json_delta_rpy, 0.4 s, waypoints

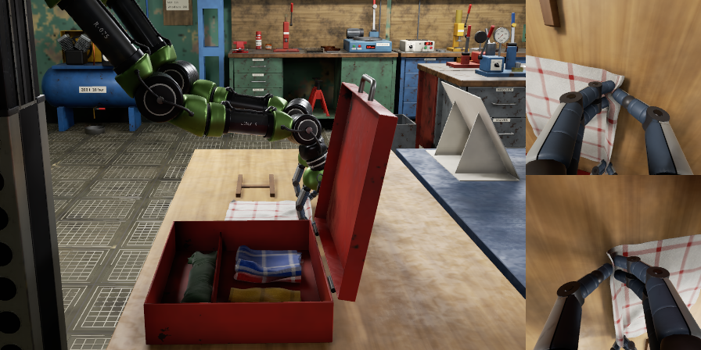R 641 -89 26, -20 0 -98, -98 0 20, 0, tips 0 -9 146, 12 9 147, -12 7 147. L 641 123 26, -20 0 -98, 98 -1 -20, 0, tips 0 7 145, 12 -6 147, -12 -6 146. Base. Camera 527 -1522 545, 0 96 -27, 100 0 0

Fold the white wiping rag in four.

{"right": {"position": {"x": -1.2, "y": 0.0, "z": -2.5}, "rotation": {"roll": -0.2, "pitch": -4.7, "yaw": 0.0}, "grip": 0.41, "thumb": {"thumb_x": 0.0, "thumb_y": -25.0, "thumb_z": 0.0}, "index": {"index_x": 0.0, "index_y": 25.3, "index_z": 0.0}, "middle": {"middle_x": 0.0, "middle_y": 26.6, "middle_z": -0.8}}, "left": {"position": {"x": -0.1, "y": -0.2, "z": -2.8}, "rotation": {"roll": -0.3, "pitch": -4.4, "yaw": 0.0}, "grip": 0.41, "thumb": {"thumb_x": 0.0, "thumb_y": 26.8, "thumb_z": 0.7}, "index": {"index_x": 0.0, "index_y": -27.0, "index_z": 0.1}, "middle": {"middle_x": 0.0, "middle_y": -27.7, "middle_z": 0.2}}, "base": {"forward": 0.0, "left": 0.1, "turn_left": 0.0}}
